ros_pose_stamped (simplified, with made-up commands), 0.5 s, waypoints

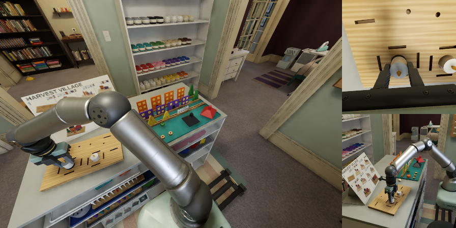R 454 430 55, 0 0 -100, -8 -100 0, 34. Base. Head -29 44. Camera 4 109 600, 63 -36 -69, -49 -87 0
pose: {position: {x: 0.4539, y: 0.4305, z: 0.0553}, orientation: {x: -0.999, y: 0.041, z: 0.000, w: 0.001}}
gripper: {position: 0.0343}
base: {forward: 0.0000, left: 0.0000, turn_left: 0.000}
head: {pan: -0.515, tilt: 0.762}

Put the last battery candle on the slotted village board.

pose: {position: {x: 0.4545, y: 0.4311, z: 0.0368}, orientation: {x: -0.999, y: 0.041, z: 0.000, w: 0.001}}
gripper: {position: 0.0243}
